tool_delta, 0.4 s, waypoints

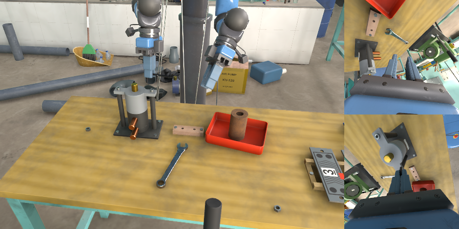R -85 437 857, -4 97 -23, 44 22 87, 6. L 106 436 776, -42 74 -52, 28 -44 -85, 26. Base. Camera 662, -1 58 81, 100 2 0

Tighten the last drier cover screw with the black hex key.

R477505505514499431494 L500500500 B500500500
